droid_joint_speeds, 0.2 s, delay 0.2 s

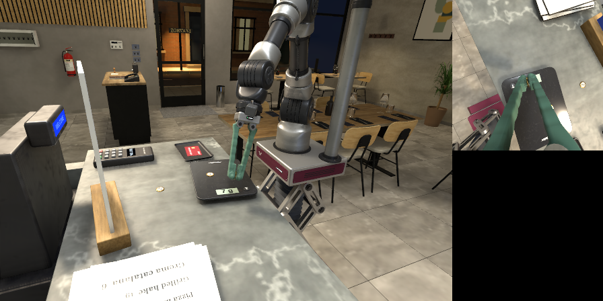R joints -40 17 -3 113 6 26 133, 465 344 75, 29 28 -92, 95 -22 24, 1. Torso joints 319. Camera 704 873 400, -34 -85 -41, -93 36 3

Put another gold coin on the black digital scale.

[0.35, -0.10, 0.04, 0.39, 0.08, -0.37, -0.48, 1.00, 0.000]
